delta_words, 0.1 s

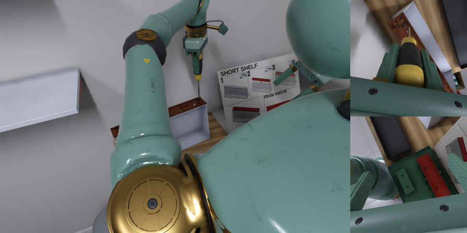R 348 423 584, -67 74 -3, -5 0 100, 110. L 59 362 675, 4 100 0, -35 1 -94, 29. Base. Camera 1568, -5 66 75, 100 7 0

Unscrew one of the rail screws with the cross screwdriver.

R left 1 tipaway 0 L left 2 down 1 away 5 cw 4 tipleft 2 close 29 B500500500
